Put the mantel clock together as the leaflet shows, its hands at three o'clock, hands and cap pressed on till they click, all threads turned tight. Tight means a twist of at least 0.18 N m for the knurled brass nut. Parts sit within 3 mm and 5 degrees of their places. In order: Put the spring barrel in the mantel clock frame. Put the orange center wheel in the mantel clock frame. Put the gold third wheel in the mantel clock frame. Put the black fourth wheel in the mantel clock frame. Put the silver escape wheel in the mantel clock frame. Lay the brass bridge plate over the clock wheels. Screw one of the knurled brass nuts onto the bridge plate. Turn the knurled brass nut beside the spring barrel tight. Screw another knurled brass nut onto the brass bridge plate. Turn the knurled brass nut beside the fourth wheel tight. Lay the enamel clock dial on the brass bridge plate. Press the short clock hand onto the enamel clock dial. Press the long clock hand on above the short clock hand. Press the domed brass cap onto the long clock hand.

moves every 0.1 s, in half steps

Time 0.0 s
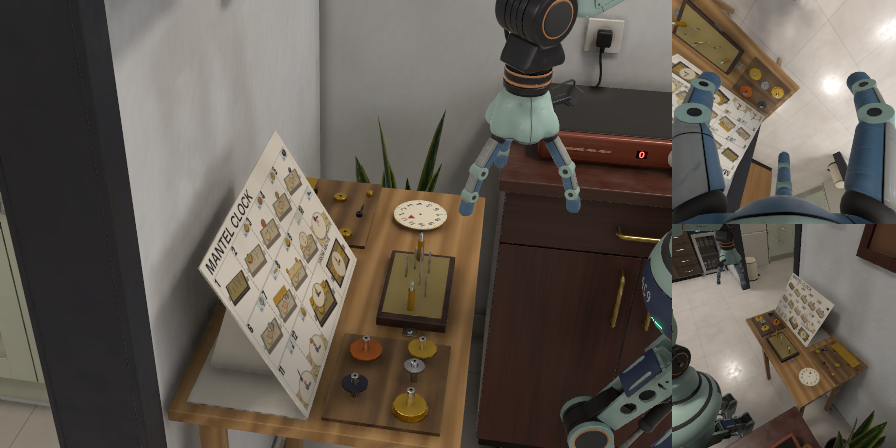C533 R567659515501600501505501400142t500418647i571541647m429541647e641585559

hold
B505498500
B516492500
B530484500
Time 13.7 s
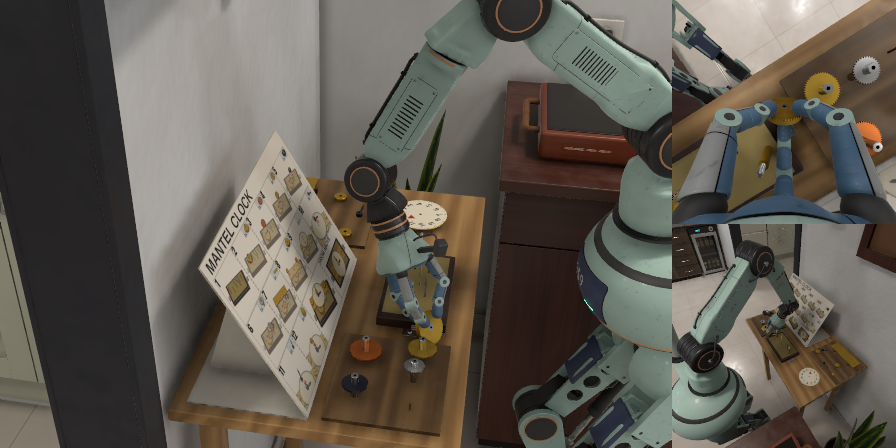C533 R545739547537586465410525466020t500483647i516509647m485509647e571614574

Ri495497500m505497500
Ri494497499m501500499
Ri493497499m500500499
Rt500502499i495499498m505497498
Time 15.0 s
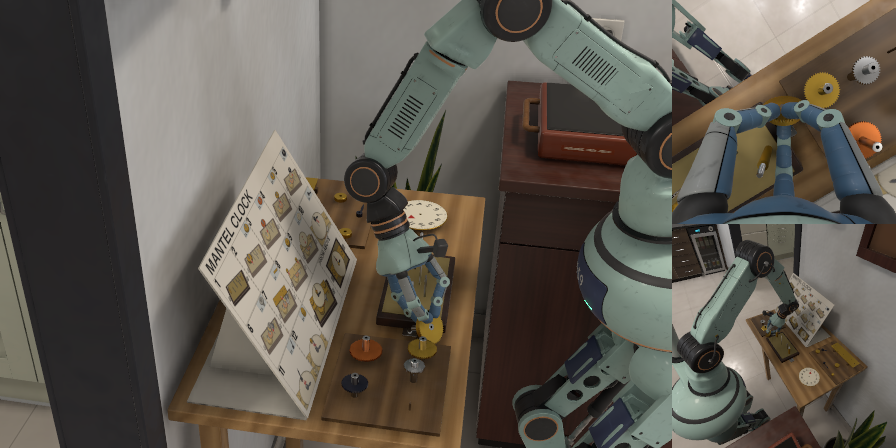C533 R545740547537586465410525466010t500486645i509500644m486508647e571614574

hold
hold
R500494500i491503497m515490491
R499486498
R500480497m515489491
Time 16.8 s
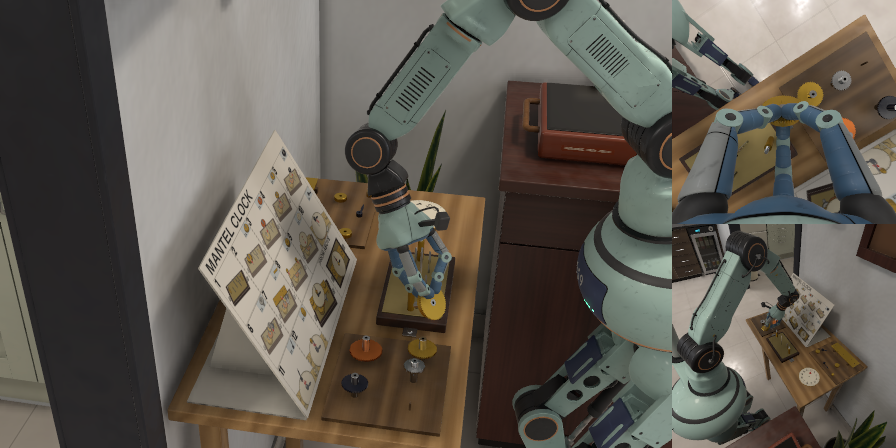C533 R545725546537586466409526467008t500488644i507501644m485507647e579605575

R500440506508510501500
R502434514511514501500
R505436524513518500500
R506452534518532490500
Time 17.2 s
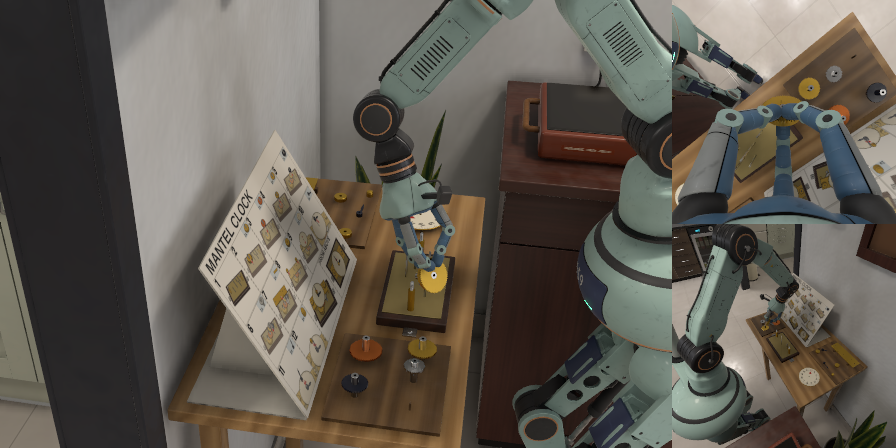C533 R545712549533589469406527479008t500488644i507501644m485507648e588597576

R508468543521546482500
R510484552523552478500t499505497i488505495m521487486
R513492560525554473500
R514496565525554473500
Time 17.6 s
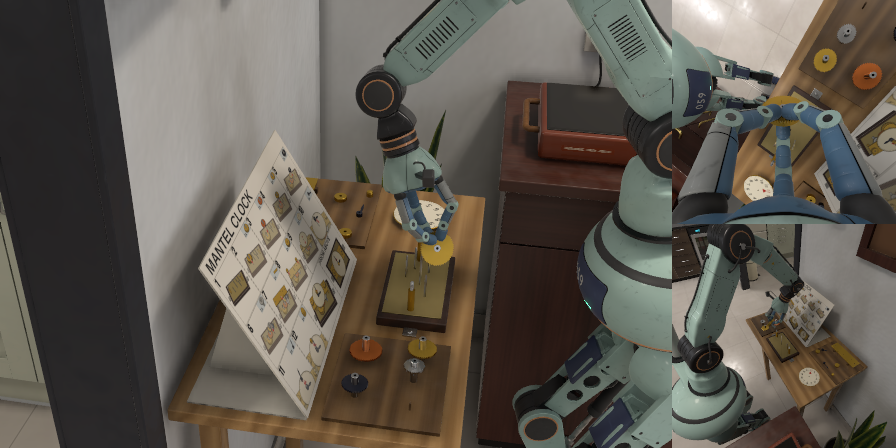C533 R548708560536589472412542521008t500488644i508501644m485507647e591595580

R515500569526556475500
R516502571527554476500t499504498
R515502569527554476500
R515500569527554476500
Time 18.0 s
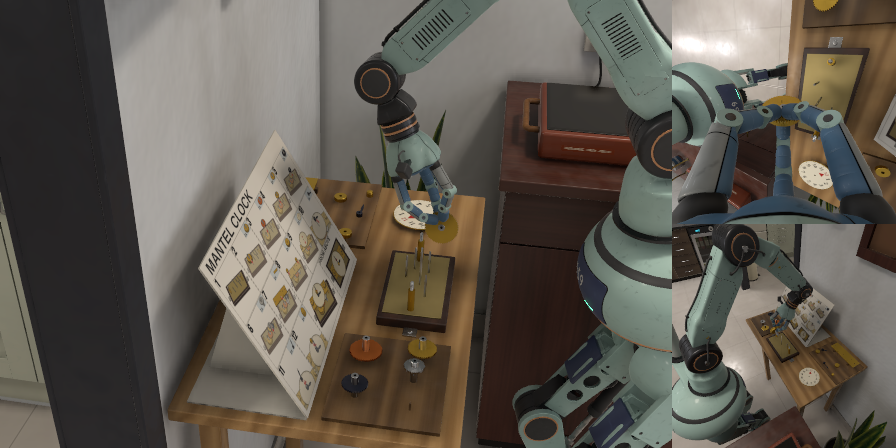C533 R551708575540588473438548562008t500488644i508501644m485507647e591595585

R515500569529554478500
R515502569530552477500
R516502568530552477500t499504498i488505496m522487485
R515502569531554478500
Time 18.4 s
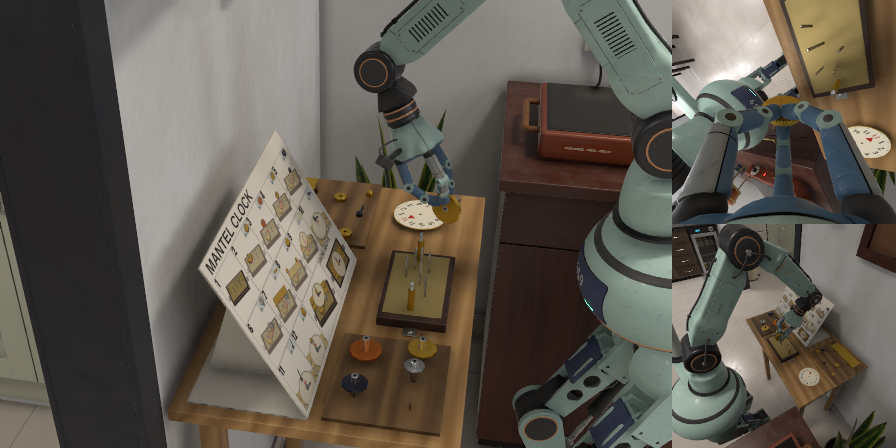C533 R554708591544586475477538589008t500488644i508501644m485507647e590596591

R515502569531552478500
R514506565531552478500
R513510558533552480500
R512518551534552478500
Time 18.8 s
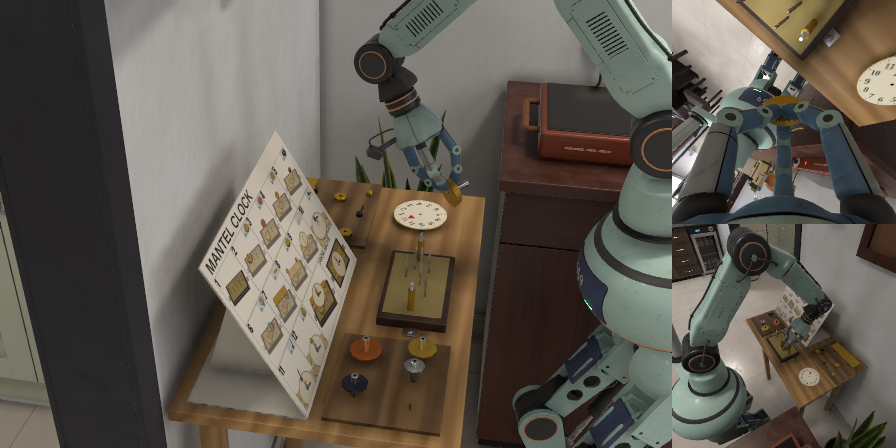C533 R558709605548584477519516597008t500488644i508501644m486508647e588598596

R509526545531550478500t499504499i488505496
R506538537526540478500t499504499
R505548530519532476500t499504498
R503554521513526475500
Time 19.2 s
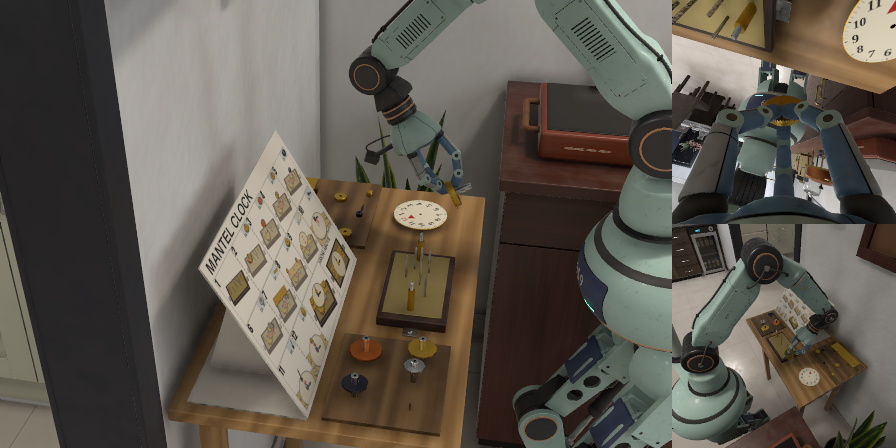C533 R559717613555580476550491586008t500488645i508501644m486508647e581606602

R502556514512524477500
R501558507511522480500
R500560500510520481500t499504498
R499560498511518482500t499504498
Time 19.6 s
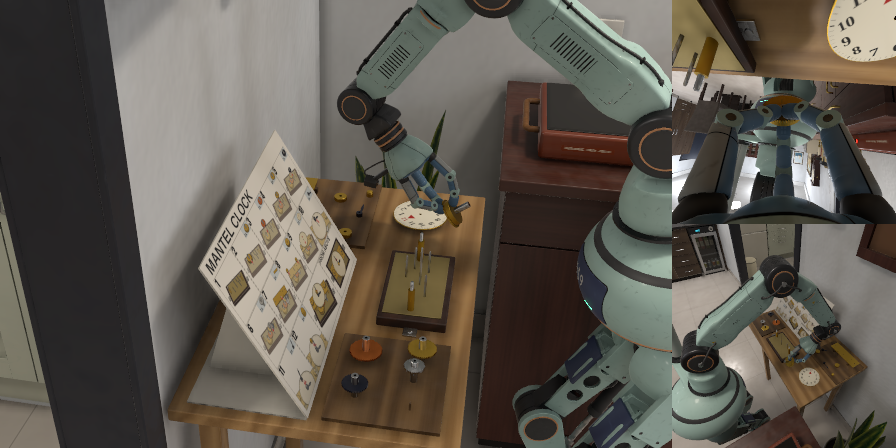C533 R560730615564572473561475576008t500488644i508501644m486508647e571619607

R500554500511516482500t499504498
R500542500509514487500t499504498
R500528500506510492500t499504498
R500514500503504495500t499504498
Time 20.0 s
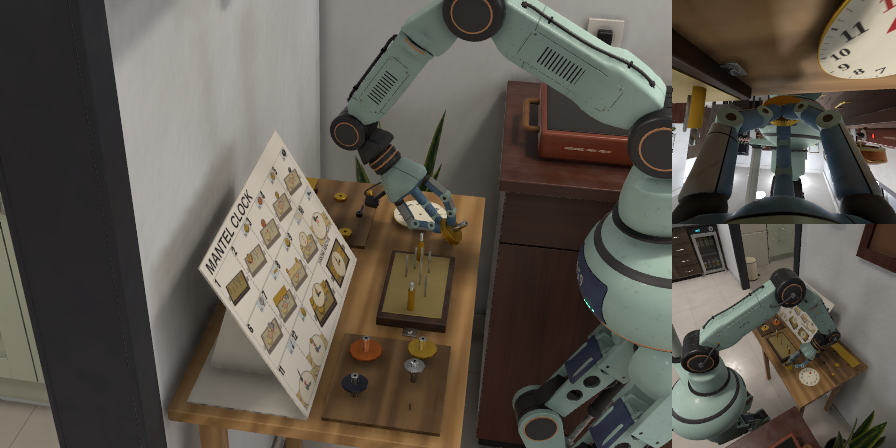C533 R560739615568567471565464567008t500488644i508501644m486508647e566629610

R500502500502500499500t499504498
Rt499504498
Rt499504498
R500500500t499504498
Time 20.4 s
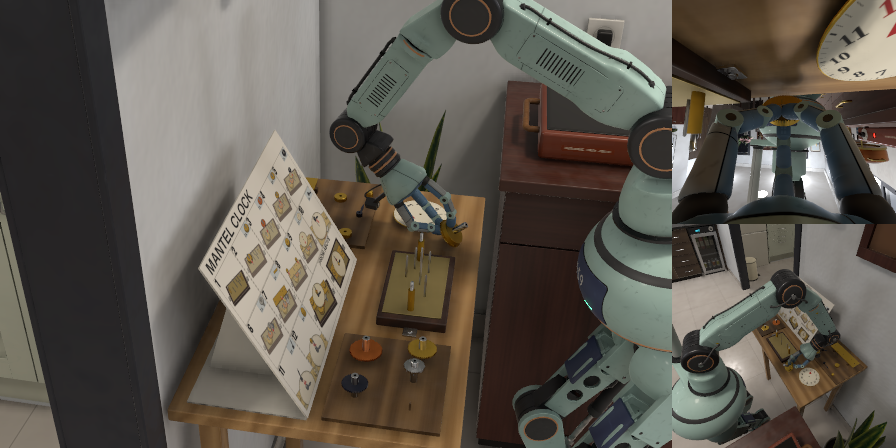C533 R560740615568567471565463567008t500488644i508501644m486508647e565629610

R500504500t499504498
R500508500t499504498
R500510500t499504498
R500508500t499504498
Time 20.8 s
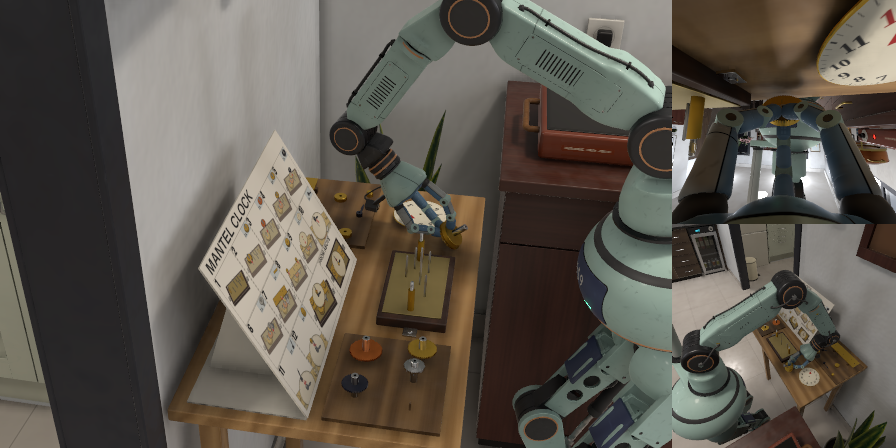C533 R560741615568567471565463567008t500488644i508501644m486508647e565630610

R500506500t499504498
R500506500t499504498
R500506500t499504498
R500504500t499504498
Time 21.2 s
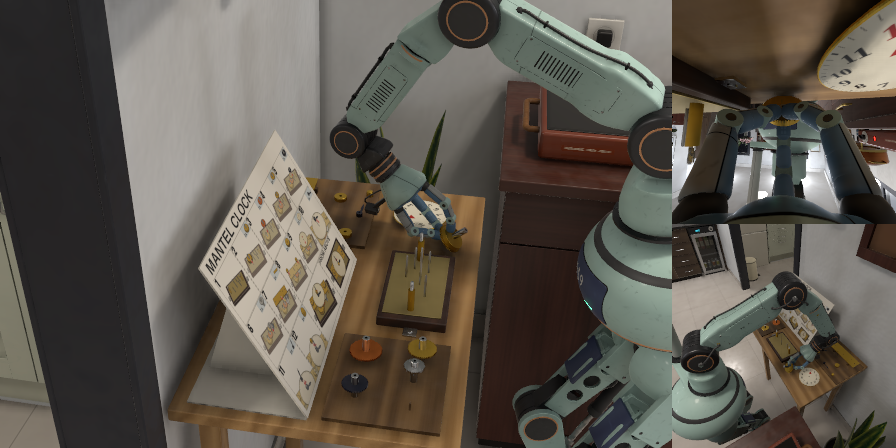C533 R560743615568567471565463567008t500488644i508501644m486508647e564631610

R498504501t499504498m522487485
R500498500t499504498
Rt499504498
Rt499504498
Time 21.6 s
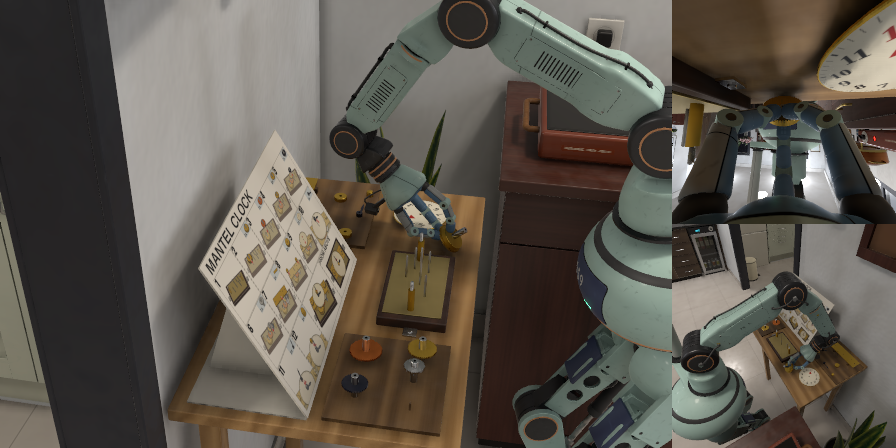C533 R560743615568567471565463567008t500488644i508501644m486508647e564631610

Rt499504498
Rt499504498
Rt499504498
R500500500t499502499i495501498m513492493
Rt500501500i499500500m501499500
Rt500498500i502501500m498501500
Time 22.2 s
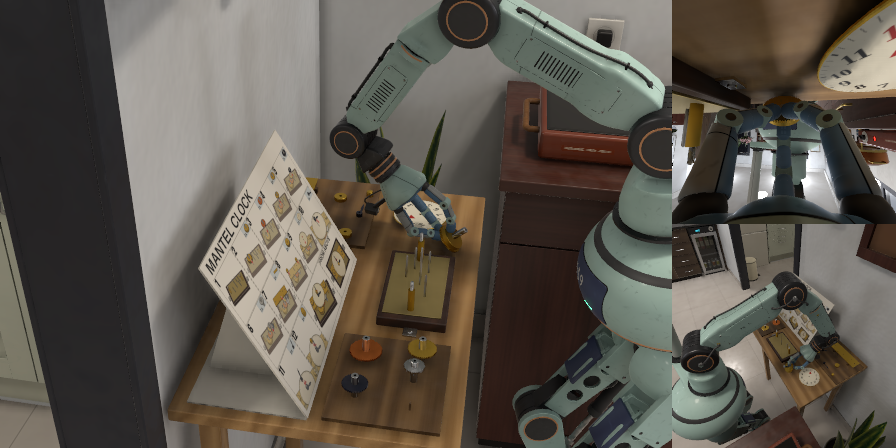C533 R560743615568567471565463567010t500487645i508500645m485508648e564631610

Rt500496500i503503500m497502500
Rt500491501i510508501m495503499
Rt500489502i512511502m495503499
Rm497502499
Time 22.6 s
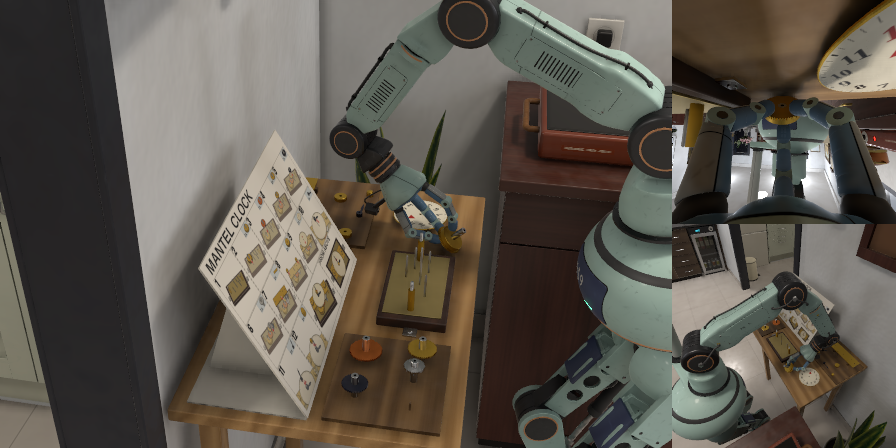C533 R560743615568567471565463567028t500477646i518508646m480511647e564631610

Rt500496501i504505501
Rm501500500
Rt500501500i498500500m502499500
R498500501t500505499i494497498m506497498
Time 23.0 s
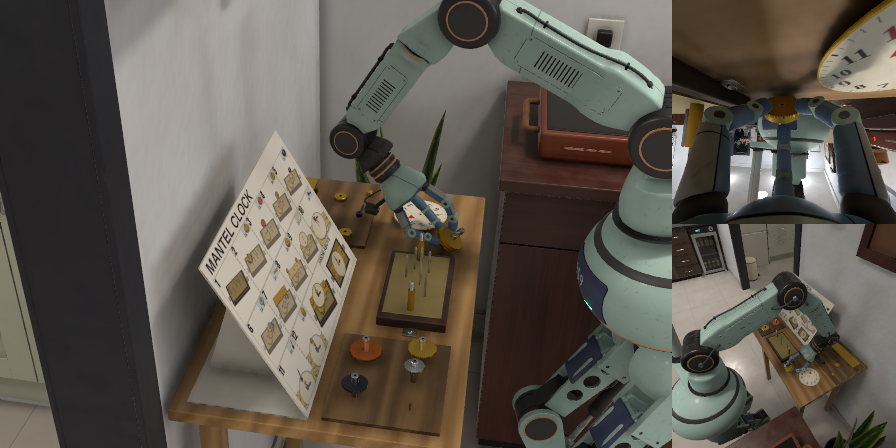C533 R560743615568567471565463567031t500476646i520511646m480511647e564631610

R494502502t500504499i495498499m505498498
R493502504
R493502504500500503500t500502500m502499500
R493502504m501499500
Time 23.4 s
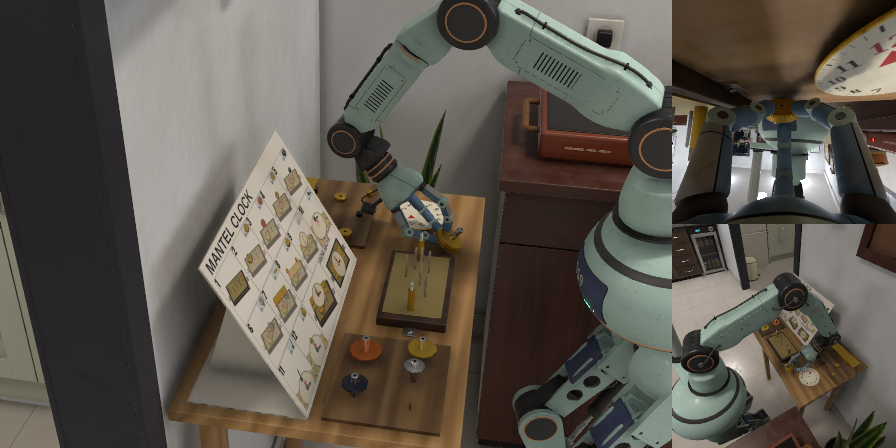C533 R558743616568568471565464567022t500480646i516509645m485509645e564632610

R491500502501500502500
R491502502501500502500
R493502504503500503500m500500501
R491502505502500506500t500497501i504502502m495503502
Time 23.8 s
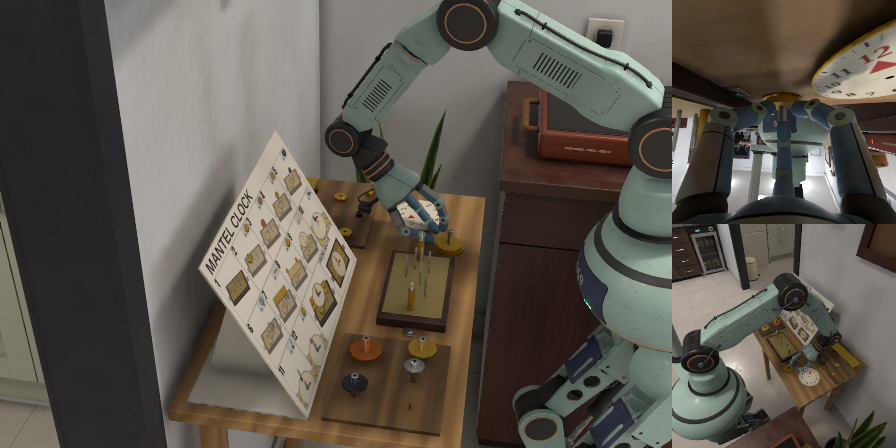C533 R556744617566569472566464566021t500480646i516509645m485509646e564632610

R488500505504500507500i504502501
R488500505504500507500
R488500505504500507500i502501500m498501500
R488500505502500509500
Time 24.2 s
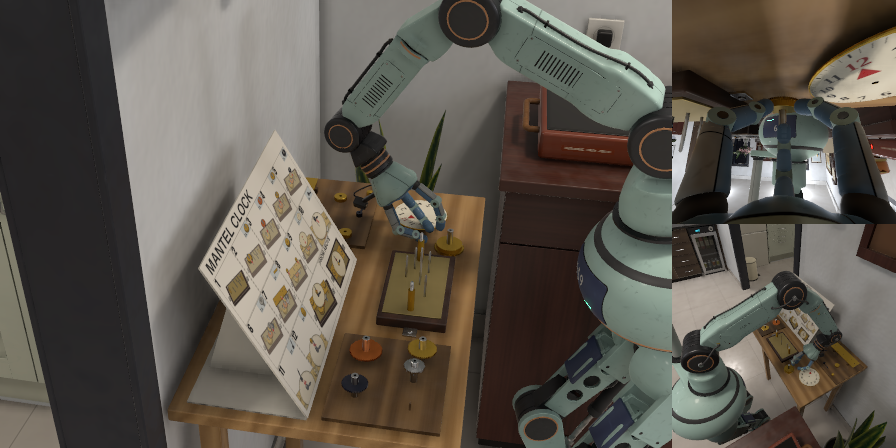C533 R554744618562574474568466565029t500478647i520511646m481511647e565631610

R487500506502500509500
R488500505504500507500
R488500505504500507500
R491500502502500506500
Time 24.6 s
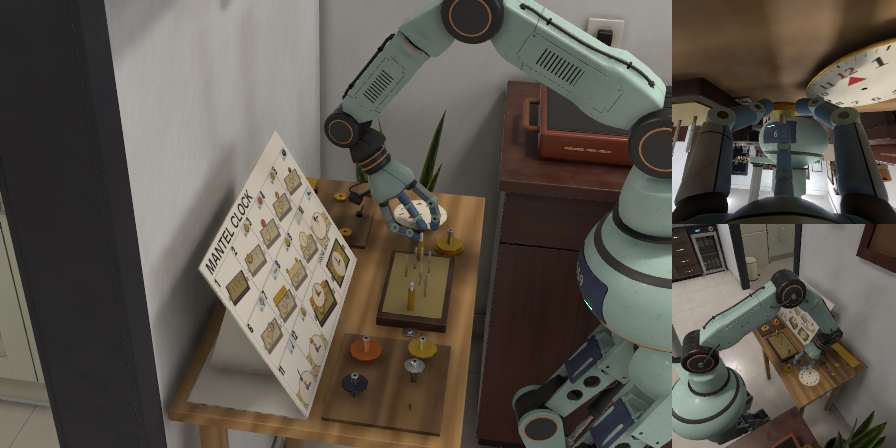C533 R551744619558578476569468565030t500477647i520511647m480511647e565629610

R496500501
hold
hold
R501488502504500507500t500503500i497499500m502499500
R503474500506498519500t500504498i496498498m504497498
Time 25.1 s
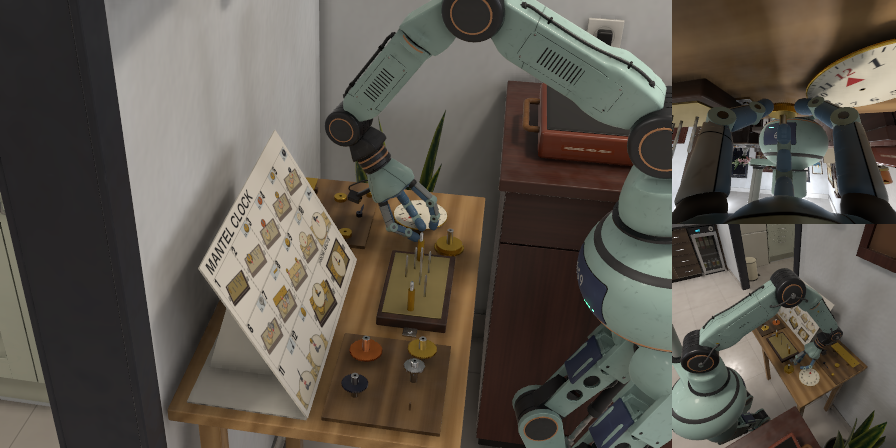C533 R550743619556580477570470564029t500478647i520511647m481511647e566627609

R506462498498480528500t500502500i498499500m502499500
R507456496490458538500t500503499i497498499m504498499
R510454496486442541500t500499501i502501501m499501501
R515456495486434541500i500500501m499500501
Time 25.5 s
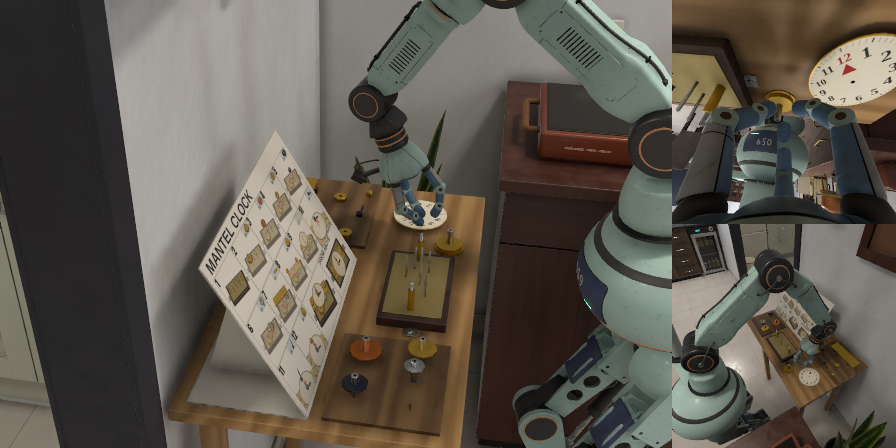C533 R552735618539591484555491583022t500481646i517510646m484509646e577610604

R518468493487430537500
R521480490490428535500
R525492489494426529500
R526500488497426527500
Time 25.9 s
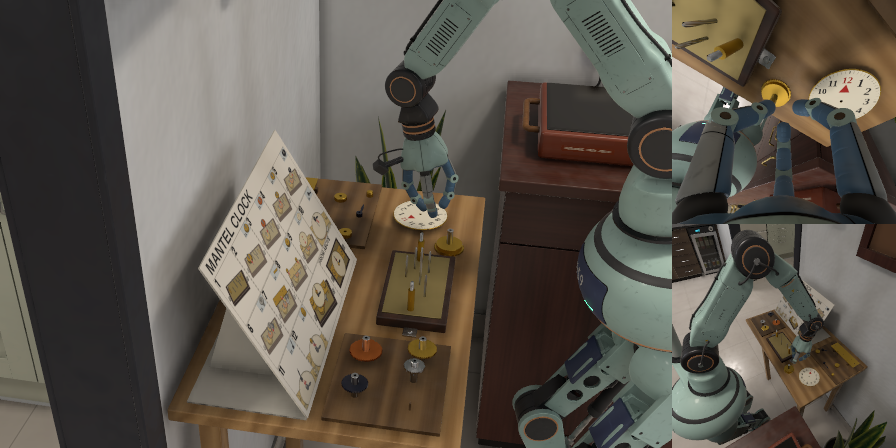C533 R556730617520598492504507600024t500480647i517510647m482510647e589598599

R529504485498424525500
R532508485501424526500
R529508488503432521500
R522506492505446515500
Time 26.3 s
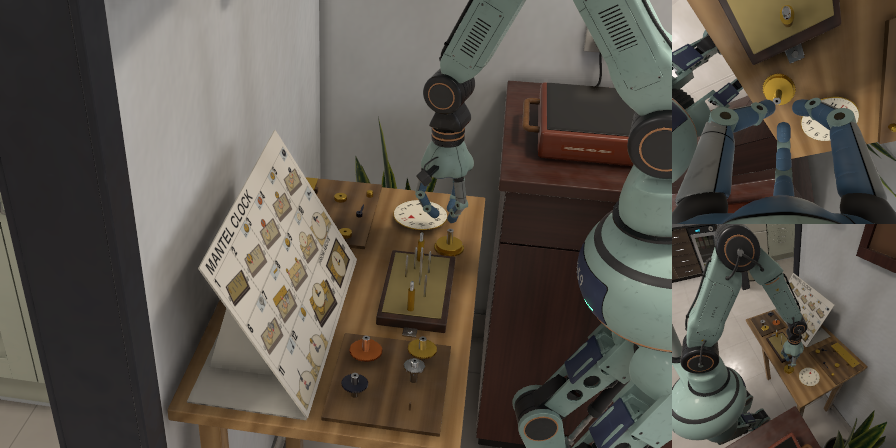C533 R562732614504600498450503587024t500480647i517510647m482510647e597593595

R512504495504468507500
hold
R500500500
hold
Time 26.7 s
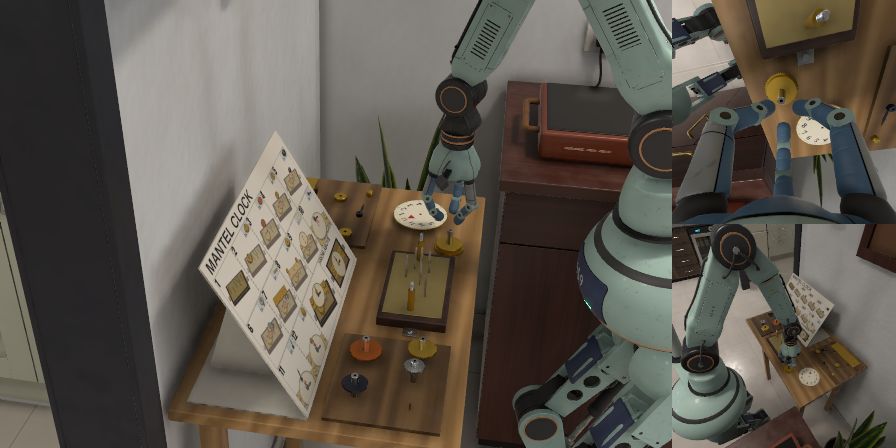C533 R563732613500600500439500579024t500480647i517510647m482510647e598592595

R502502499
R503514497
R503526497
R503534497
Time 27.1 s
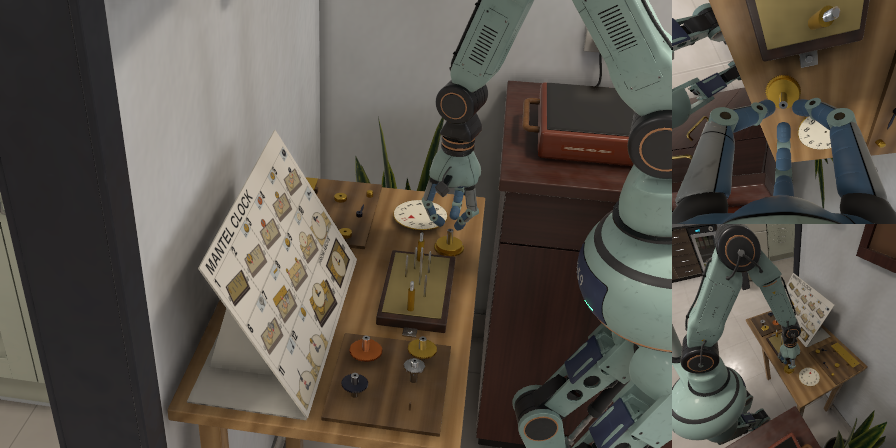C533 R564736613501600500439500579024t500480647i517510647m482510647e596593595

R503534497t500505500i495497500m505498500
R502532499
R500526500t500506500i495497500m505497500
R500514500t500506500i495497500m505497500
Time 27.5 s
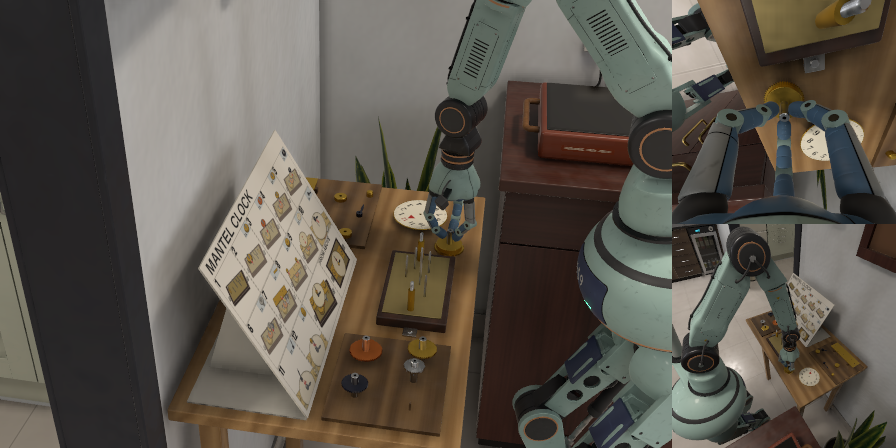C533 R564742613501600500439500579013t500486647i513507647m487508647e590597598

Rt500505500i495497500m505497500
Ri499499500m505497500
Rt500500499m506497499
Rt500505498i492495496m506497497
Rt500509496i487492493m509495494
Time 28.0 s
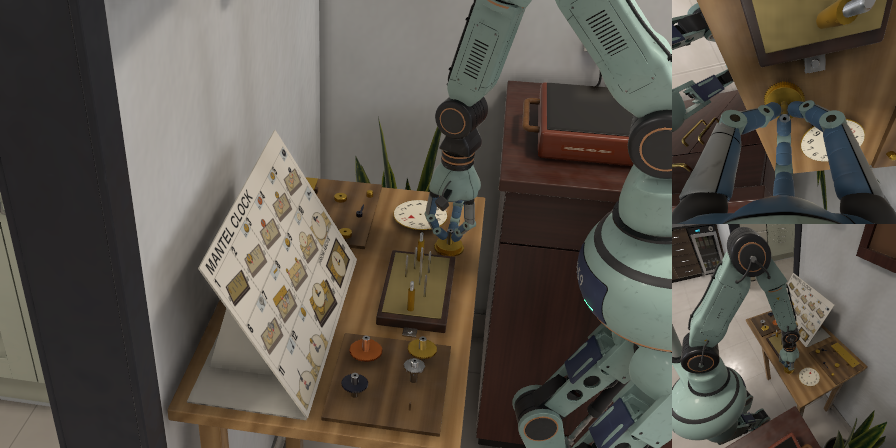C533 R564742613500600500439500579008t500488647i511507648m491505648e590598598

Rt500510495m509495493
Rm509495494
Rt500509496i488492493
R500490500
R500478500t500508496
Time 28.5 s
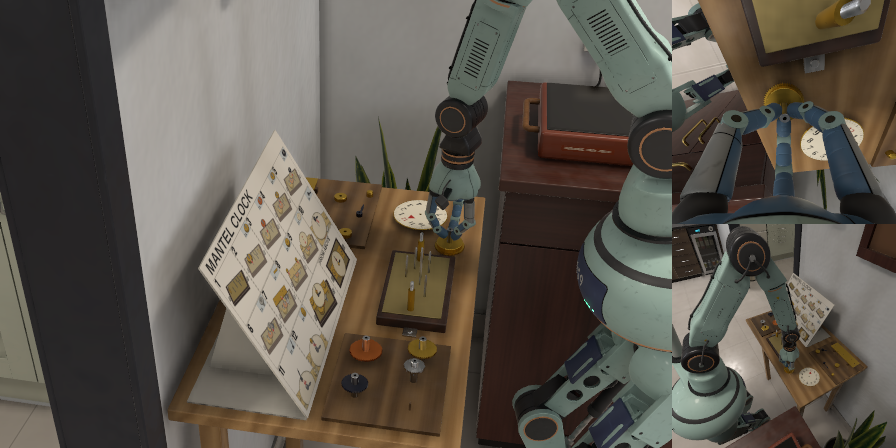C533 R564741613500600500439500579007t500489647i511507648m491505646e590597597

R500466500
R500452500
R500434497t500510495i487490492m511495494
R500424494500498500500t500511495i486489491m512494493
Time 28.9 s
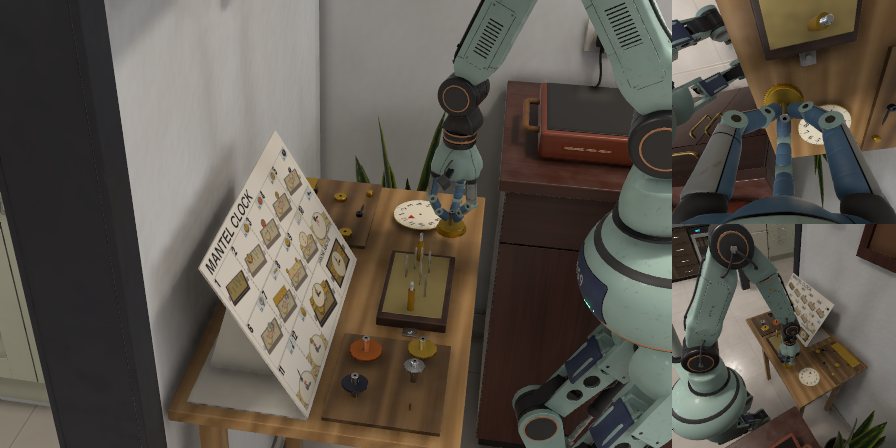C533 R564729612500600500439500579007t500489647i511507648m491505646e599591594

R497426481500488500500t500512494i485488490m513493492
R494438466500474500500
R489456451500444500500i485489490
R489474438499418498500m512494493
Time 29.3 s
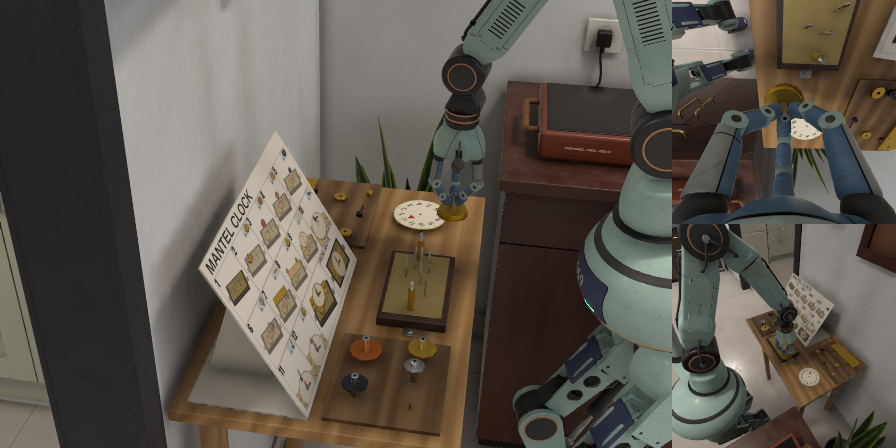C533 R563717604500600501417499556006t500489647i511506648m492505646e611585587

R486488425499406498500
R485498418500404500500
R485500415500402500500
R486500414500402500500
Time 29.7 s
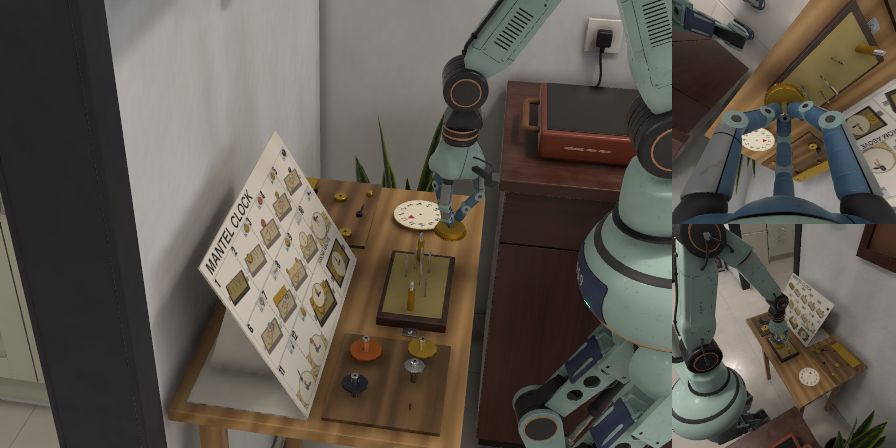C533 R560717586500600501401500486006t500489647i511506647m492505646e612584583

R486500414497404500500
R483500417497408500500
R475504432498422501500
R467510452500444500500
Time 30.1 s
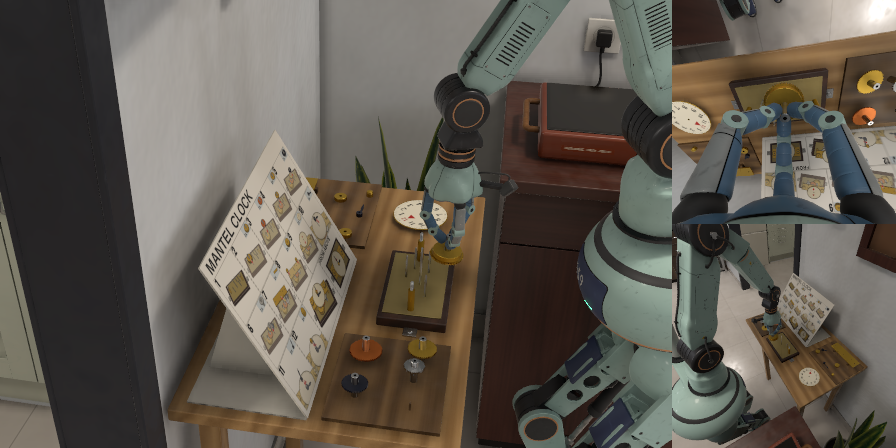C533 R555717570500600501428500430006t500489647i511506647m492505646e609586579

R457514474499468498500
R455518491
R469522501498500501500
R487522500
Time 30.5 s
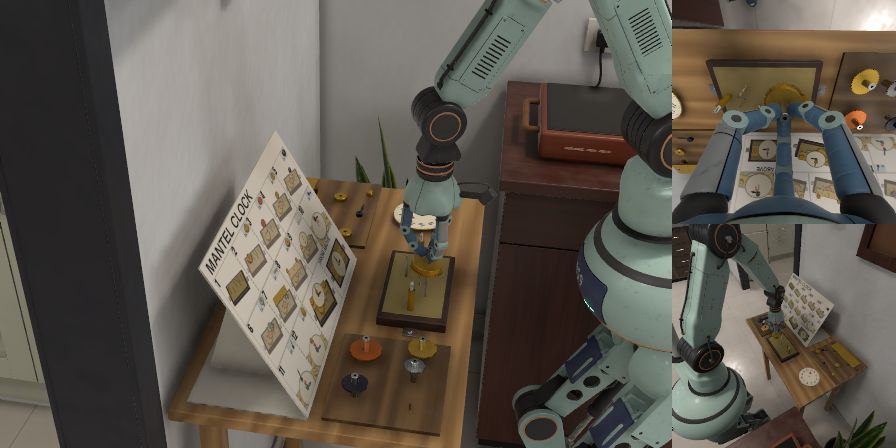C533 R547722568501600500435501424006t500489647i511506647m492505646e600590577

R497514500t501512494i485488490m512495494
R500504500
hold
hold
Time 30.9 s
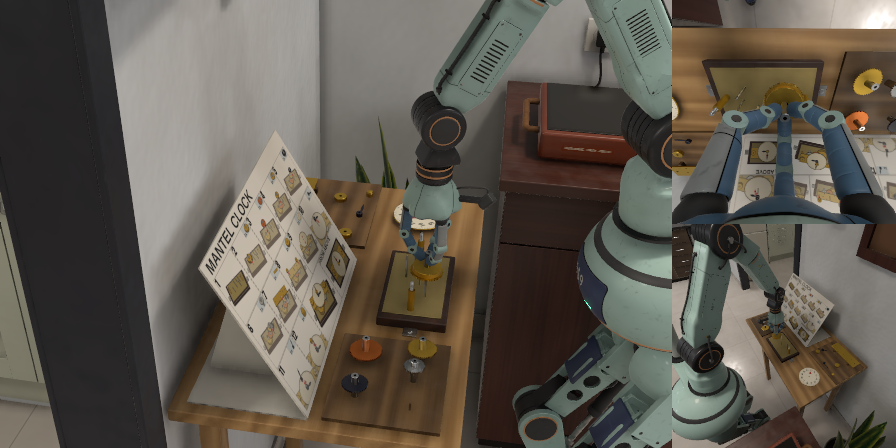C533 R547723568500600500435500424007t500489647i511506648m492506647e599591576

R500500500
R500504500t501512494m511493493
R500506500t501511494i483491490m510491493
R500508500
